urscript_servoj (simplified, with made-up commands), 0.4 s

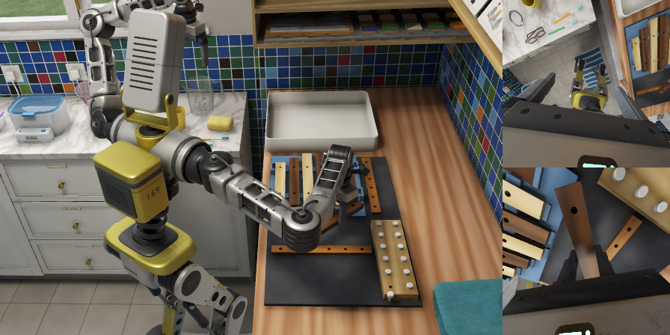R joints 98 103 -96 120 -91 92 31, 283 -451 88, -1 0 -100, -24 -97 1, 32. L joints 156 26 -111 88 147 -105 58, 323 111 427, 0 0 -100, 0 -100 0, 110. Torso joints 402. Base. Camera -727 -1005 1132, 61 52 -60, 62 -78 -6
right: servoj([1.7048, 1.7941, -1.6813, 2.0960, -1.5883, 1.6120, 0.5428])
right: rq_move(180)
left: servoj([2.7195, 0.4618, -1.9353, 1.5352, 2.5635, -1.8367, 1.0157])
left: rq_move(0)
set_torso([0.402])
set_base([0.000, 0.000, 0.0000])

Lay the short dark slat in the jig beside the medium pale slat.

right: servoj([1.6708, 1.5489, -1.6688, 1.9416, -1.5666, 1.5750, 0.3420])
right: rq_move(252)
